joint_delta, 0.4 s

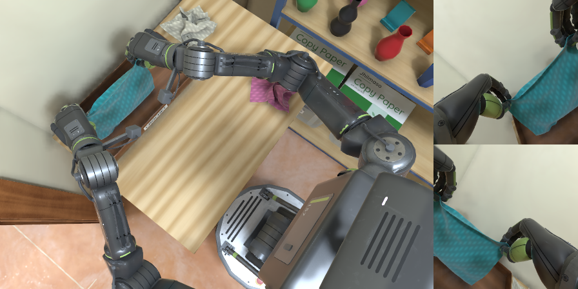R joints 68 25 -49 93 25 -70 41, 666 -103 234, 47 7 -88, 87 13 47, 0, tips 16 42 123, 21 55 125, 4 51 125, -12 48 121, -27 50 110. L joints 62 21 -39 88 27 -66 26, 677 101 219, 45 -11 -89, -86 23 -46, 0, tips 16 -43 122, 21 -57 125, 4 -57 124, -13 -54 122, -28 -55 109. Torso joints 380. Base. Camera 259 101 933, 14 -21 -97, -80 -60 1

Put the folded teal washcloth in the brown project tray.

R479515502548496476517500t501510496i499495498m499496498r500500500l500500500 L475514501548493477518500t501492497i500506498m500502499r500499500l500500500
